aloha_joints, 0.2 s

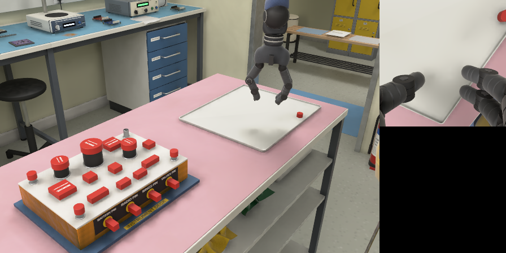R joints 98 67 -122 111 -66 -6 -71, 616 -488 119, 0 0 -100, -92 -40 0, 50, tips 0 -37 177, 15 35 178, -15 35 178. Torso joints 901. Base. Camera 108 608 616, 54 -70 -46, -79 -61 0
[1.706, 1.164, -2.129, 1.945, -1.146, -0.105, -1.241, 0.33, 0.000, -0.037, 0.177, 0.015, 0.035, 0.178, -0.015, 0.035, 0.178, 0.901, 0.000, 0.000, 0.000]

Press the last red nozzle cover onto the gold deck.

[1.730, 1.260, -2.172, 1.930, -1.132, -0.112, -1.231, 0.33, 0.000, -0.036, 0.177, 0.015, 0.034, 0.178, -0.015, 0.035, 0.178, 0.898, 0.000, 0.000, 0.000]
